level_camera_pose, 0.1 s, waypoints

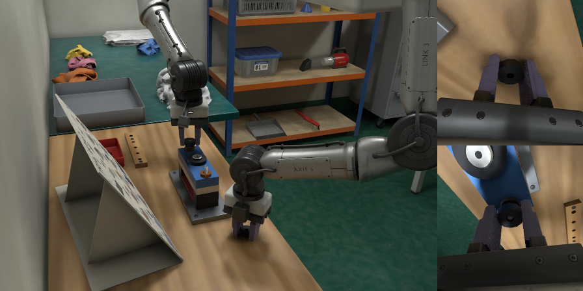R -68 497 998, 0 100 0, -99 0 -12, 29. L 74 619 773, 0 100 0, 89 0 -45, 29. Base. Camera 633, 1 46 89, 100 -2 0
R483624500500600500401500488029 L519655443500600500589500455029 B500500500

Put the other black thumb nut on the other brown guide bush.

R483626500500600500404500527020 L519655443500600500589500455020
